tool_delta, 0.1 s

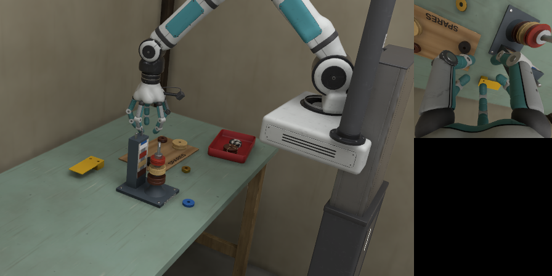R -121 607 1401, 1 100 0, -87 1 -49, 58, tips 0 -37 146, 35 -11 147, 22 30 147, -22 30 147, -35 -11 147. Camera 789, 5 41 91, 99 -12 0

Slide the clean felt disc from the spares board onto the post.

R462495538499499509501t500501500i500500500m500500500r500500500l500500500
